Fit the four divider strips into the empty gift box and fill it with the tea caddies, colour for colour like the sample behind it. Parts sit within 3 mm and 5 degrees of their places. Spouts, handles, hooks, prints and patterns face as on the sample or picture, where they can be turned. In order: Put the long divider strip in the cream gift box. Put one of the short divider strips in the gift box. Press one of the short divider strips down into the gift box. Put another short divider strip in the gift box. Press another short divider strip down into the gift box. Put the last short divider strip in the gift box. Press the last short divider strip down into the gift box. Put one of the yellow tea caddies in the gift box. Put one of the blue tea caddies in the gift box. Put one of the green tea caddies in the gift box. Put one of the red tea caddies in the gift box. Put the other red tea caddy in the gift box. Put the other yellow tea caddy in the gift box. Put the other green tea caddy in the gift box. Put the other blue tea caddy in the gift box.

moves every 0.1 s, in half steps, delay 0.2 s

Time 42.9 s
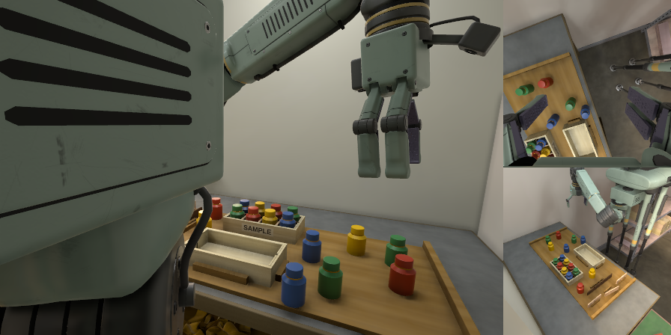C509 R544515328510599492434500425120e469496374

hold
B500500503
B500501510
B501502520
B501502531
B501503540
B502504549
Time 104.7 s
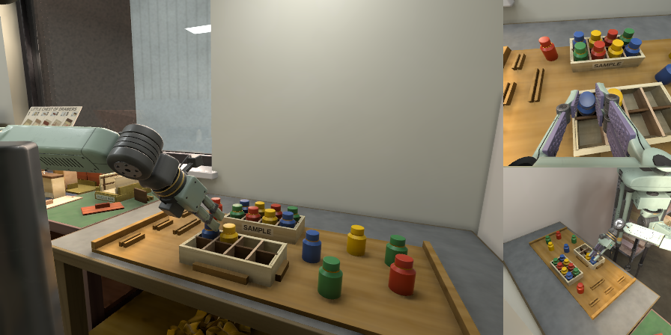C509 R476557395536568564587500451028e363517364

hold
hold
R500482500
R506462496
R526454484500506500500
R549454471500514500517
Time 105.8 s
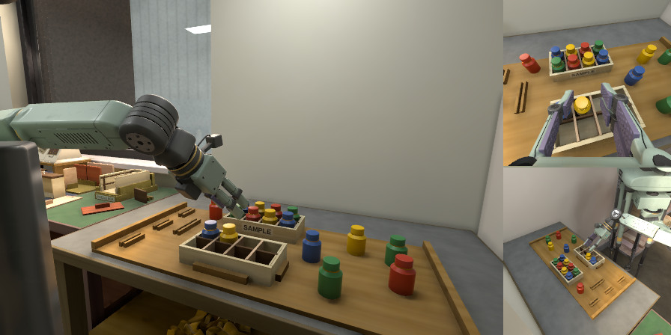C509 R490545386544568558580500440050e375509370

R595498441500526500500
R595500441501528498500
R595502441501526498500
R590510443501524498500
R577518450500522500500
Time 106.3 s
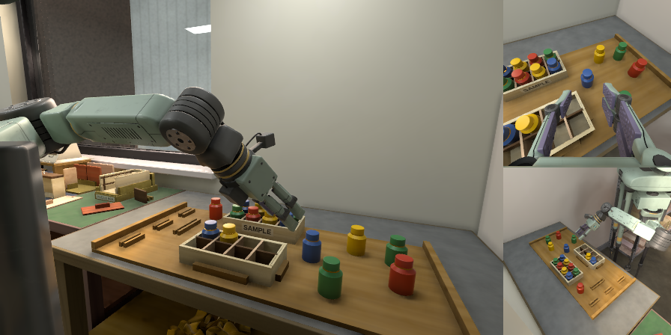C509 R517544370557568546563501422053e399506378

R553526466498516499500
R527528482498508499500
R510518494501504498500e505506503
Re498498499
hold
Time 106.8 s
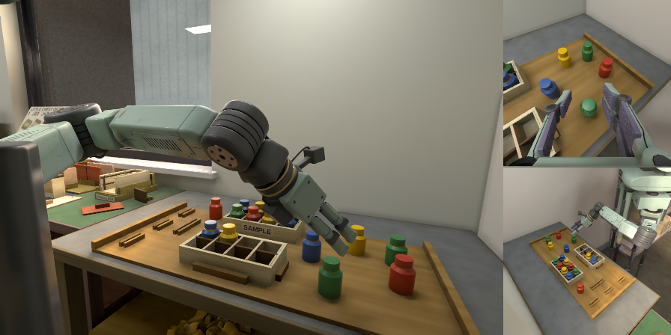C509 R534549359564568536549500413053e416508381

hold
R499516502
R502532501
R502538501
R501532498498500499460
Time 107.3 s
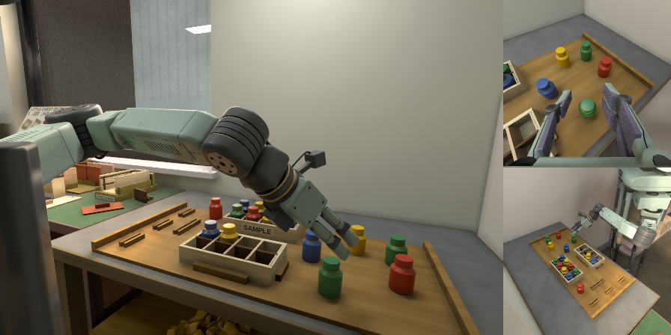C509 R534551358564567536549501413053e416508381

R499522497498500499460
R500512500500500500460
R500504500500500500460
R500500500500500500462
hold
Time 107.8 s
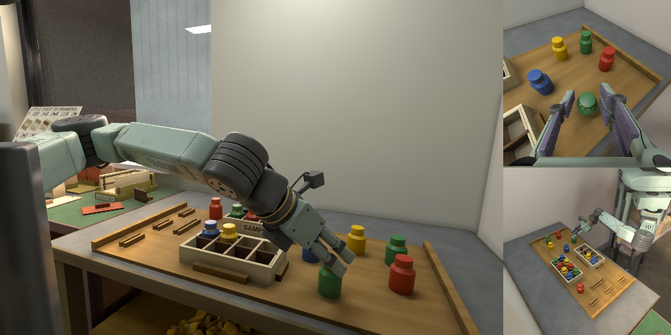C509 R535558358564567536549500413038e417513382

hold
hold
hold
R500484500
R497468501
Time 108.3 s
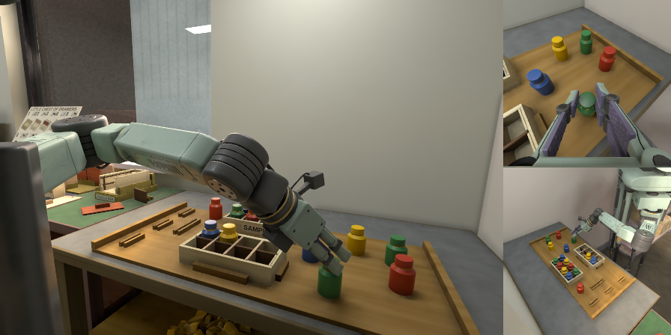C509 R535558358564567536549500413028e417513382

R483458507
R466454514500502500500
R443460525500504500500
R423468532500504500500
R412480536500504500500
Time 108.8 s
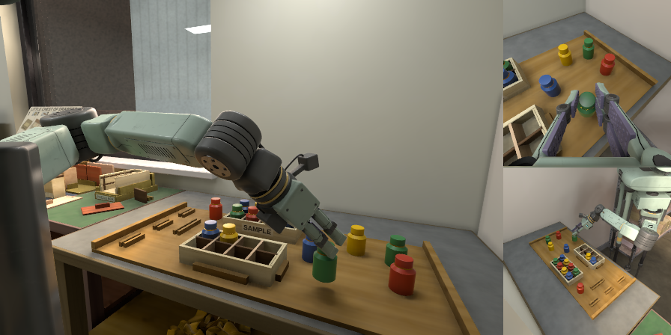C509 R531550360565568536548500413027e411509381

R409486537
R408492539500504500500
R406496539
R408498539499504502500
R411498538499504502500
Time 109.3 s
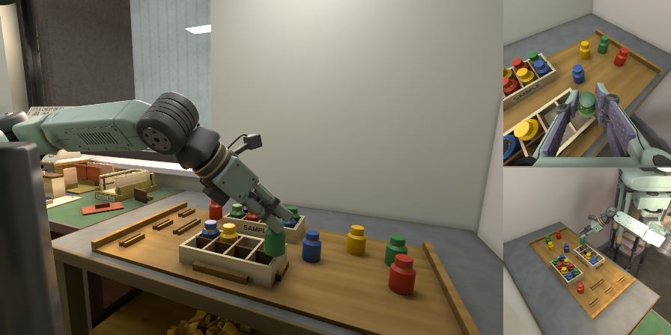C509 R508544369566567533545500411027e381514374

R408498539500504500500
R408500539500504500500
R416504533
R426508530501502503500
R451512522
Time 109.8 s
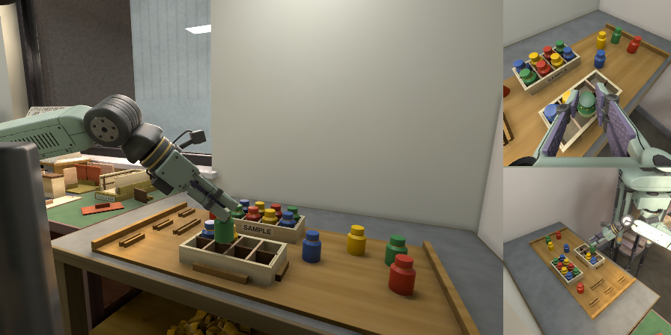C509 R482544380568567530541500409027e354526357

R471514512500502500500
R487510507
R496504503
hold
hold
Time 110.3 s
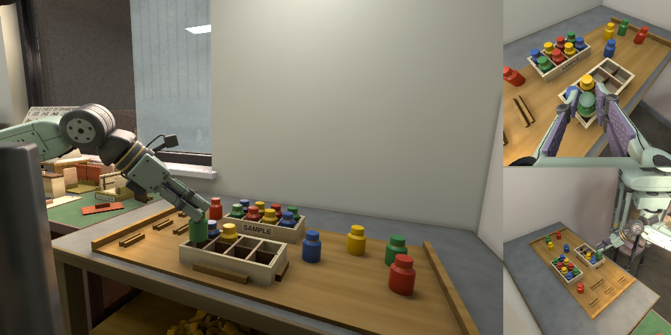C509 R470546385568567529540500408027e345534347

R501510498
R501522498
R502530501
R499534502
R500534500
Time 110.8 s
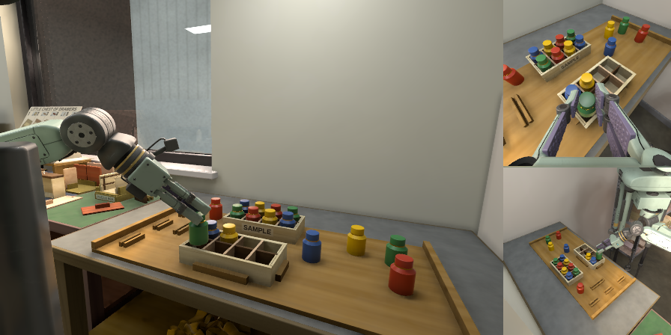C509 R470549385568567529540500408027e345535347

R500530500
R500520500
R498510499499500502510
R500502500499500502508
R500500500
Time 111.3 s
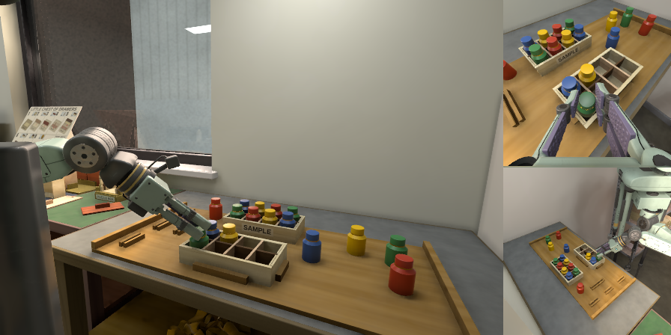C509 R471557385568567529540500408027e344540346

hold
hold
hold
R500482500500500500517
R501464503500498500500
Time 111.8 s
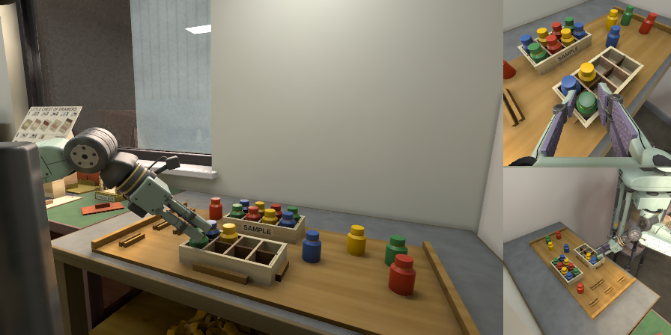C509 R470557385567568529540500408036e344540346

R500446513500494500500
R501440525500490500500
R501452546500484500500
R501472564500476500500
R501490577501470498500
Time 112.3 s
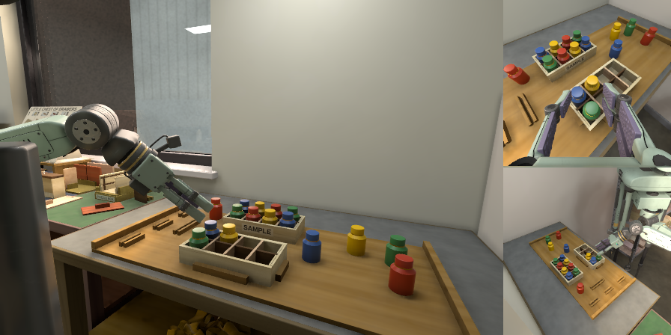C509 R470545389565568533545500411053e346532348

R500502588501466498500
R500506592500464500500
R500506592500464500500
R500506592502464501500
R500508592502464501500
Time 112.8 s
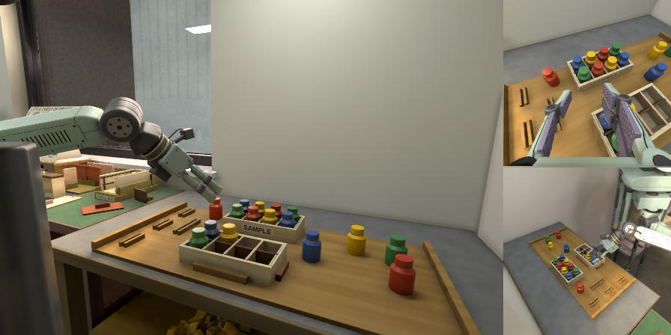C509 R471544412553568550569499428053e353524355

R500506592500464500500
R498506591500464500500
R499510585500466500500
R500516574502470501500
R500520554502478501500
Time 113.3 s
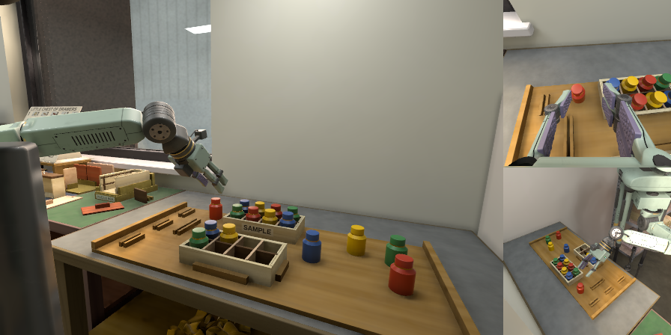C509 R471545436534569564589499454053e365518365

R498524530502488501500
R498516513
R501508503500498500500
hold
R500500500
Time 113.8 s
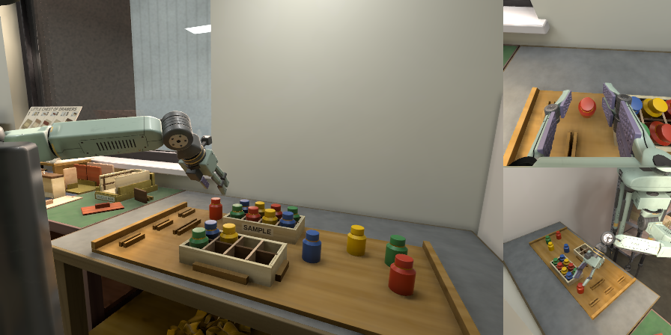C509 R471550447524568569594500467053e373518371

R500502500
R500516500
R502530501
R502536501
R500532500500500500460
